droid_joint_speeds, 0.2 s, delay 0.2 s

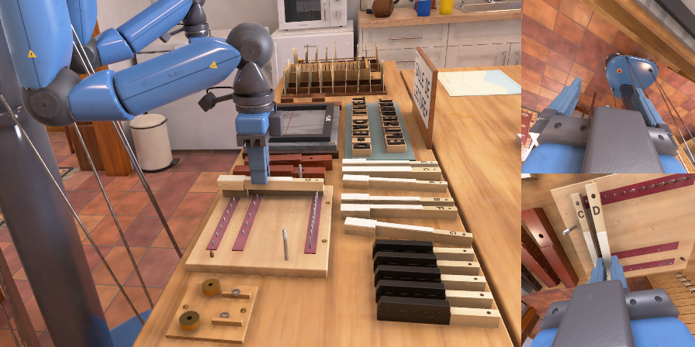R joints 6 -11 116 0 -105 15, 362 -245 954, -1 0 -100, -35 -94 0, 14. L joints 21 -17 131 0 -114 -21, 300 300 1010, 0 0 -100, 0 -100 0, 94. Torso joints 830. Base. Camera 267 -950 1294, 12 89 -43, 98 -17 -9

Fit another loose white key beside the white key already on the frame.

[0.00, -0.01, -0.09, 0.00, 0.10, 0.00, 0.90, 0.00, 0.00, 0.00, 0.00, 0.00, 0.00, 0.00, 0.000, 0.000, 0.000, 0.00]
